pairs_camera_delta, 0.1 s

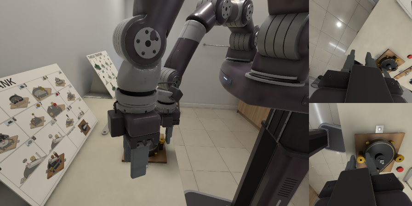R 27 132 560, -7 92 38, -98 1 -19, 32. L -40 118 308, -8 92 38, -43 -37 82, 34. Base. Camera 387, 7 -92 -38

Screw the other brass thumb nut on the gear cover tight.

R: position x=+0 y=+0 z=+0 rotation rx=+2.3 ry=-26.2 rz=-10.9 | L: position x=+0 y=+0 z=+0 | base forward=+0 left=+0 turn_left=+0.0
